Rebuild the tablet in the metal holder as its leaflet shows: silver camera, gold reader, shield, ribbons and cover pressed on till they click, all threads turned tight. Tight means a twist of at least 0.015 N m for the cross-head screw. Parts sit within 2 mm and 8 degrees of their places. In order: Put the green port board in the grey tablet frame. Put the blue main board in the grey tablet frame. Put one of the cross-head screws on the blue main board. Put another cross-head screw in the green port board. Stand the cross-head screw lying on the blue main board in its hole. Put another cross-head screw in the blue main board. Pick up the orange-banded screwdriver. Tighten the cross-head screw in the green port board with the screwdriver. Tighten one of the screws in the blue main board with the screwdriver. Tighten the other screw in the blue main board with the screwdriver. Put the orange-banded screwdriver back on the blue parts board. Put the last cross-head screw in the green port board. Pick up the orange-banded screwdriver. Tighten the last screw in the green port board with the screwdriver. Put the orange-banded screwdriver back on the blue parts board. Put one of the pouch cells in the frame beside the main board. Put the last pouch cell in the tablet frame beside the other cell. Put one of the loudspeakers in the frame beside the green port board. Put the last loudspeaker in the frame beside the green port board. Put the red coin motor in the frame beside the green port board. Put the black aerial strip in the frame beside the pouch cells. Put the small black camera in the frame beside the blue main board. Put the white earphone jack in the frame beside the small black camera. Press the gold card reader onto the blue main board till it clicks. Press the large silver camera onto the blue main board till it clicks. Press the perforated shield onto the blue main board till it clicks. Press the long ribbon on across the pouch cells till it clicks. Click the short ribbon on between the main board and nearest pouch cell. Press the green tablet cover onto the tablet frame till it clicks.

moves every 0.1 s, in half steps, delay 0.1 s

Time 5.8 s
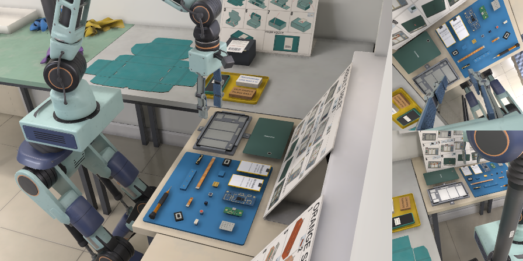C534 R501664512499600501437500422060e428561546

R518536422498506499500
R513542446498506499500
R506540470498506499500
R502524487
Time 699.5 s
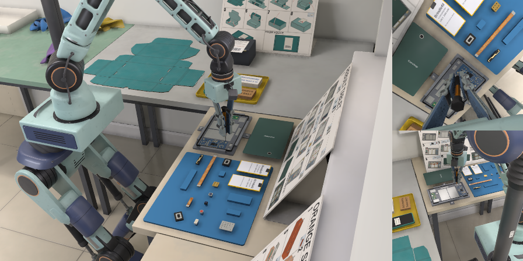C534 R511695535501600500415501447012e444571556

R496498503500452500500
R492496503498410499500
R487496505499392497500
R485496508500390500500
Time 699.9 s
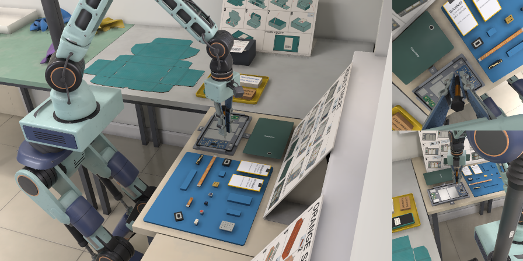C534 R509695536502600500448501415012e442569552

R481496511500388500500
R476498513502388501500
R472498513502390501500
R472498513499390502500
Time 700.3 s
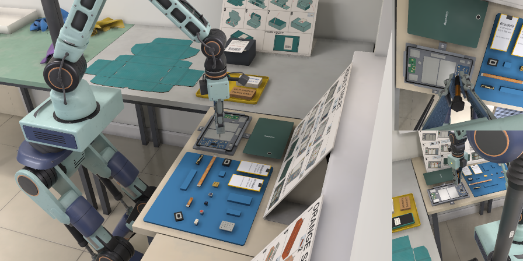C534 R505694538502600501529501404012e438566546

R471498515499388502500
R472500513500390500500
R471502510500390500500
R471502510500388500500e483492489
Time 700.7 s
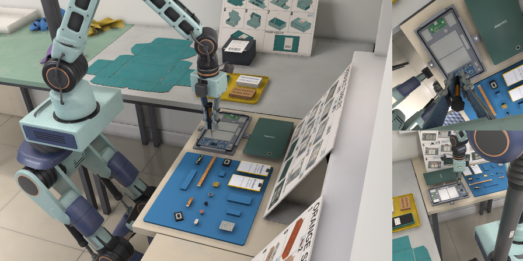C534 R498694541501600501591500459012e433564542

R475502510502388501500
R480504508502388501500
R486504506500388500500
R491504505500396500500
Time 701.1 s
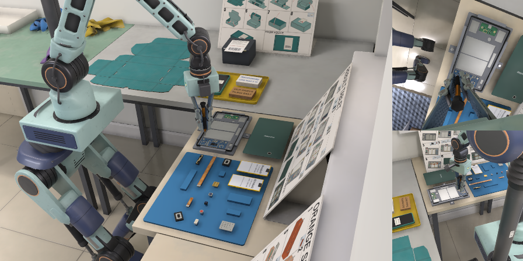C534 R493695543500600501591500542012e431563538

R495502502500434500500
hold
hold
R500500500500500500500
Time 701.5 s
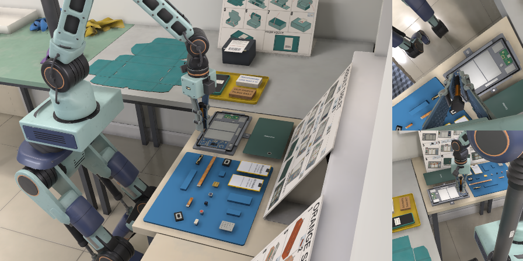C534 R492695543500600500568500573012e431564537

hold
hold
R500504500
R498510499
R498510499
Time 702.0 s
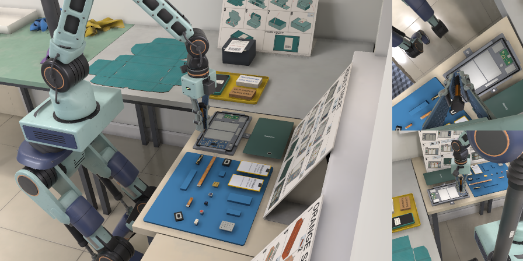C534 R492696543500600500568500574012e431564536

R500508500500508500500
R500508500498546499500
R502508501498588499500
R503510499498606499500
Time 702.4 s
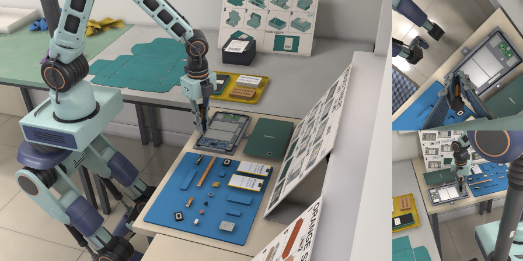C534 R492697544500600500588500547012e432564539

R503510499500610500500
R504510497500610500500
R502510496497610501500
R502510496497612501500
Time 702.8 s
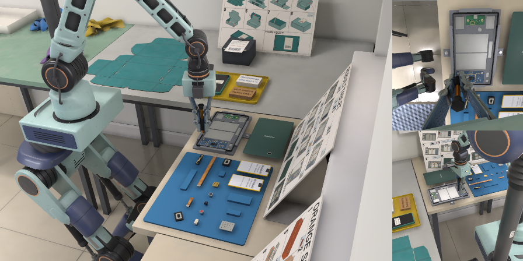C534 R493697544500600500594500467012e432563544

R500510496497612501500
R500510496499610502500
R500510496499610502500
R498510495498612504500
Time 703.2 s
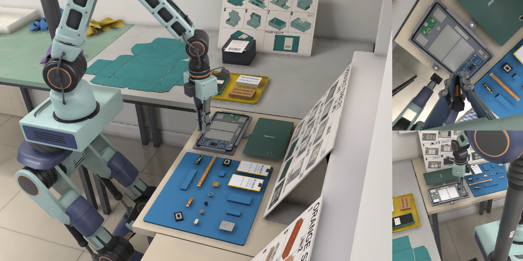C534 R493697543500600501538501408012e433564548

R497510496498610504500
R495510496499610502500
R495510496499612502500
R493510497498612504500e508506530
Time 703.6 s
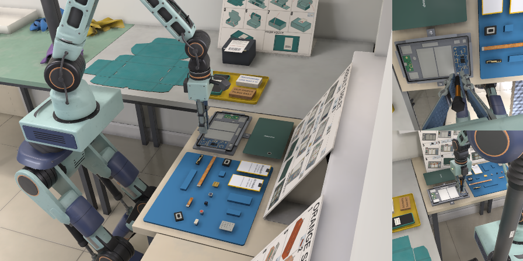C534 R493697543500600502458502409012e434564553

R493512497498612504500e508506533
R492512498499610502500
R492512498499610502500
R492512498499610502500
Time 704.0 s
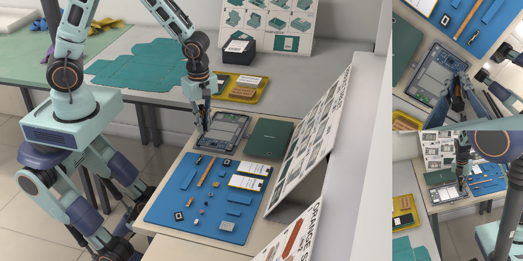C534 R493697542502600502404502471012e433564558

R494512499501608503500
R494512499501610503500
R495512502499610502500
R496510503497610501500
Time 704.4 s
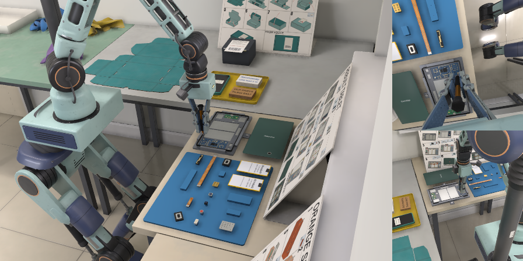C534 R492697542503600502414502550012e433564564

R496510503499612502500
R499510502499612502500
R499510502500604500500
R500510500498564499500
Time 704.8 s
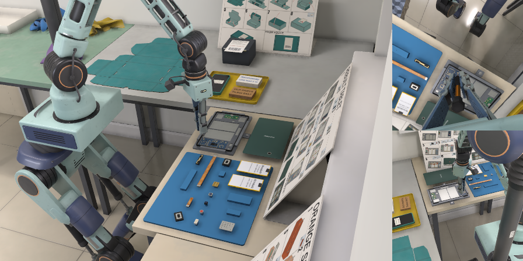C534 R492697543503600500477501597012e433566572

R501510498498524499500
R501510498
hold
R501508498499500502500
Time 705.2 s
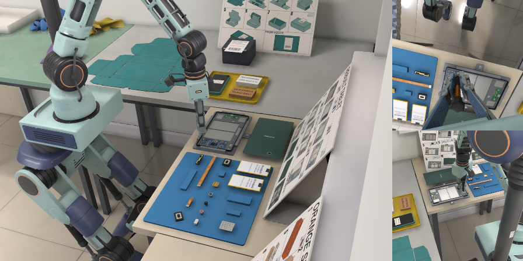C534 R491697543503600500487501599012e433567573

R503500499500500504500
R502492501499492506500
R500490500498454504500
R501494498500412500500
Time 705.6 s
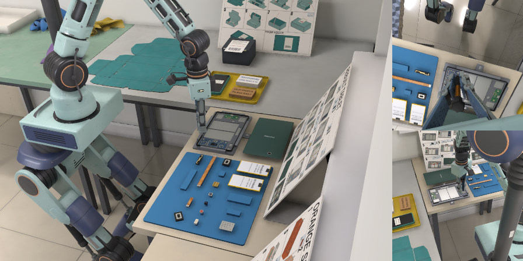C534 R492696543500600499473501596012e434567573

R503500499500394500500
R503500499500392500500
R503498499500392500500
R502500496500390500500e497494474
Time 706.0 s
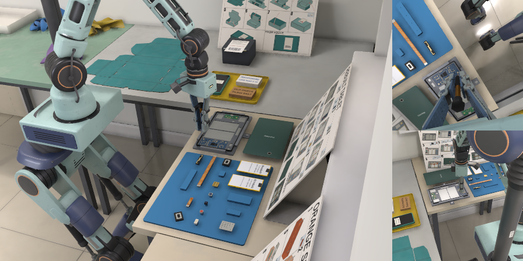C534 R492695543501600499411501546012e432564565

R503500499500392500500
R502500501500392500500
R502500501500392500500
R502500501500392500500
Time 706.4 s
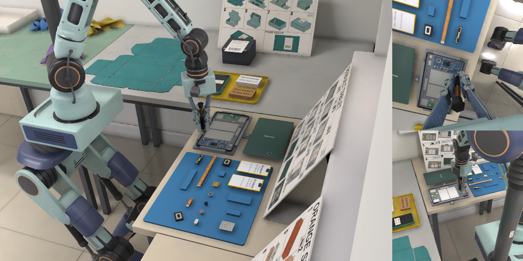C534 R493696542502600499406502465012e432563560

R502500501500392500500
R502500501500390500500
R502500501499390502500
R501500503499392502500
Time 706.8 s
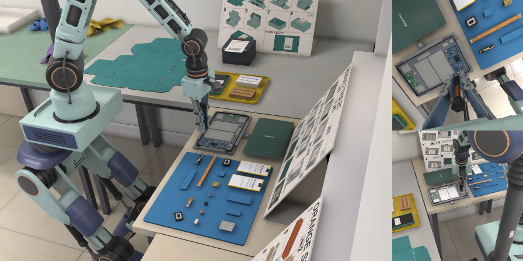C534 R493695543502600500463501407012e431563554

R500500504502390501500
R500500504502390501500
R501500503500392500500
R498502504500390500500
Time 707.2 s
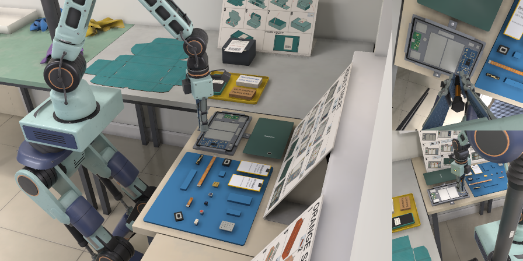C534 R493695543501600501543500410012e431563549

R499502502500390500500e500500487
R497500501500390500500
R499500502500392500500
R497500501500392500500
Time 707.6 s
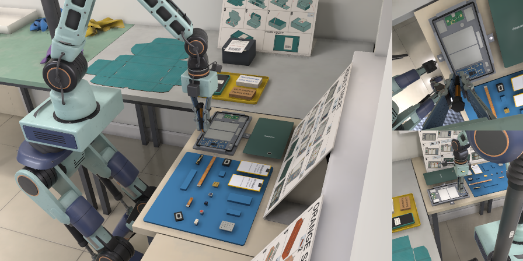C534 R493696544500600501596500472012e431563545

R497500501500392500500
R497500501501390498500
R498500499500392500500
R499500497500400500500
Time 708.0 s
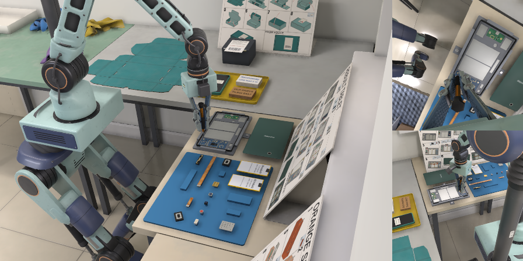C534 R492696544500600500586500551012e431563540

R499500497500436500500
R498500499
hold
R500500500500500500500
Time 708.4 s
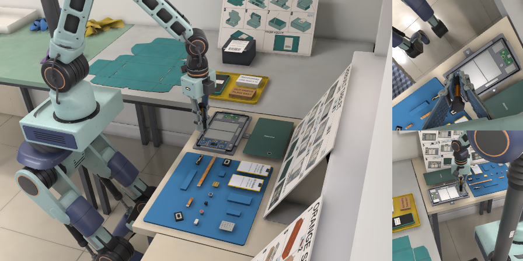C534 R492696544500600500568500574012e431563538

R500500500
hold
R500504500
R499508497498500499500
R499510497
R500508500498508499500
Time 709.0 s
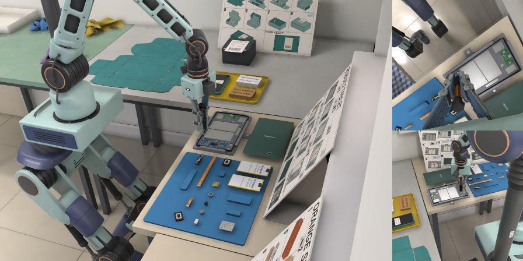C534 R492697543500600499568500574012e431564538

R502508501498546499500
R502510501500588500500
R503510499500606500500
R503510499498610499500
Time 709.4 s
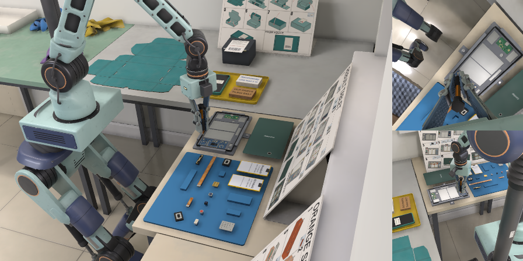C534 R492697544500600499593500537012e432564542

R503510499498610499500
R504510497498612499500
R502510496499610502500
R502510496499612502500e512504530
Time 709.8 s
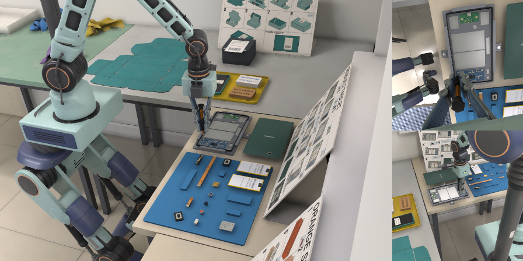C534 R493697544500600499590500457012e433564546

R500510496497610501500
R500510496497610501500
R498510495499612502500
R498510495499612502500
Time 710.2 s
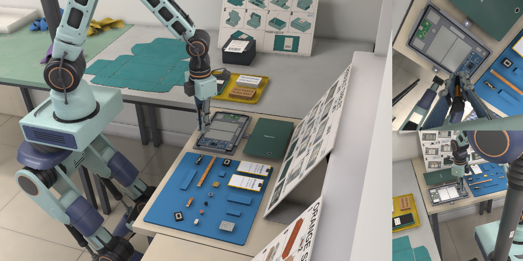C534 R493697543500600501529501404012e434564552

R497510496498612504500
R495510496498612504500
R494512495499612502500
R491512496499612502500
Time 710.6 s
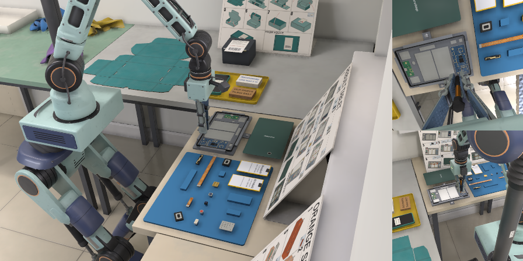C534 R494697543500600502448502414012e434564556

R491512496498610504500
R492512498498610504500
R492512498499610502500
R492512498499612502500
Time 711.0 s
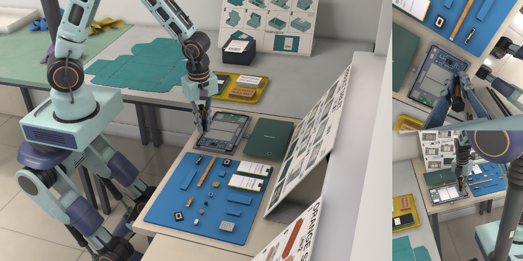C534 R493697542502600503402502480012e434564561

R494512499499612502500
R495512502499610502500e508512544
R495512502499612502500
R496512503499610502500
